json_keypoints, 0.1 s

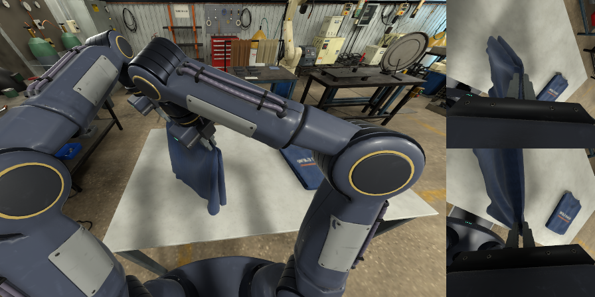R 370 -4 1193, 27 -29 -92, 61 -69 39, 7. L 529 135 1193, 26 -29 -92, 61 -69 39, 6. Base. Camera 55 -8 1467, 73 -8 -68, -10 -99 0
{"right": {"points": [338.4, 31.0, 1303.2, 362.1, 5.4, 1187.5, 378.6, -13.4, 1198.3]}, "left": {"points": [497.9, 170.5, 1303.3, 537.3, 126.1, 1198.2, 521.3, 144.3, 1187.8]}, "base": [0.0, 0.0, 0.000]}

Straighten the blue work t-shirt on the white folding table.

{"right": {"points": [343.7, 24.5, 1310.7, 375.5, -3.5, 1197.6, 393.9, -20.1, 1210.3]}, "left": {"points": [487.8, 179.1, 1311.6, 536.8, 135.2, 1210.3, 518.6, 151.9, 1198.0]}, "base": [0.0, -0.1, 0.000]}
